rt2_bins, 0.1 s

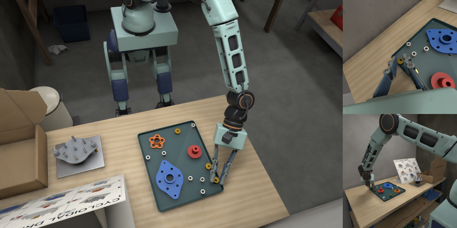R 722 137 40, 60 -32 -73, -48 -88 0, 20. Base. Camera 905 -142 806, -51 21 -83, 27 96 8

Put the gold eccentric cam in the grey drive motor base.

0 126 124 139 128 128 123 255 128 128 128
